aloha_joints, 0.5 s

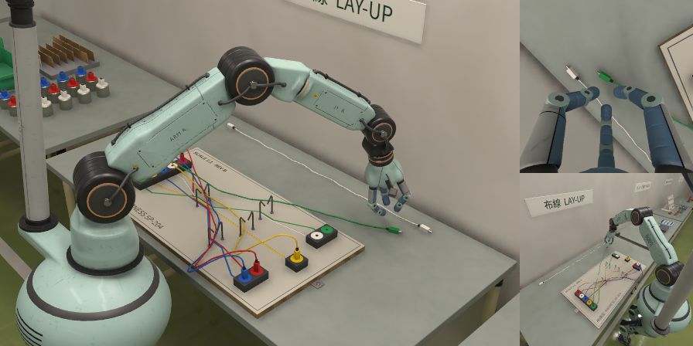R joints 25 46 72 6 42 -141, 603 -283 69, 22 -8 -97, -37 92 -16, 25, tips 0 -20 146, 18 10 146, -18 10 147. Torso joints 291. Base. Camera -597 -1103 1044, 58 62 -52, 73 -68 -1
[0.441, 0.796, 1.263, 0.107, 0.739, -2.468, 0.18, 0.000, -0.020, 0.146, 0.018, 0.010, 0.146, -0.018, 0.010, 0.147, 0.291, 0.000, 0.000, 0.000]

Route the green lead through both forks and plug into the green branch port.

[0.439, 0.833, 1.269, 0.111, 0.695, -2.472, 0.18, 0.000, -0.021, 0.146, 0.018, 0.010, 0.146, -0.018, 0.010, 0.146, 0.291, 0.000, 0.000, 0.000]
